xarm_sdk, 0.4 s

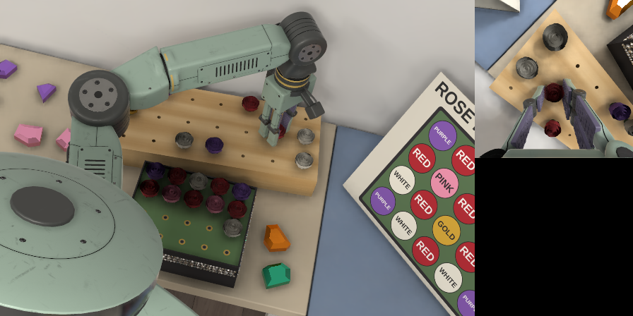R 806 24 81, 0 0 -100, -95 32 0, 31. Base. Camera -137 -300 1261, 56 23 -79, 54 -83 13
arm.set_servo_cartesian([805.7, 24.2, 81.4, -179.9, -0.1, -108.4])
arm.set_gripper_position(219)
base.move(0.0, 0.0, 0.0)

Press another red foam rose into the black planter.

arm.set_servo_cartesian([797.5, 23.2, 138.0, -179.9, -0.1, -108.6])
arm.set_gripper_position(164)
base.move(-0.1, 0.1, 0.0)
